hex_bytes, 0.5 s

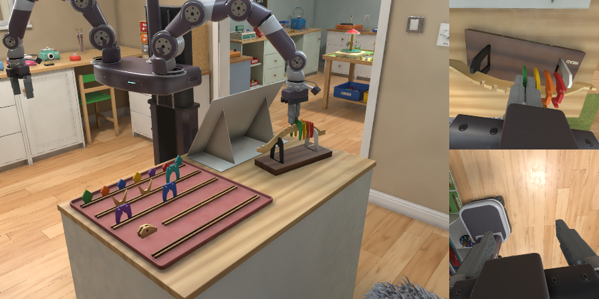R -868 452 1697, 0 100 0, -81 0 59, 94. L 258 490 1448, 0 100 0, 81 1 58, 6. Base. Camera 650, 0 39 92, 100 0 0

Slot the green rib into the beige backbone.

8018048028008008000008027FD84F800800800FFF800800800
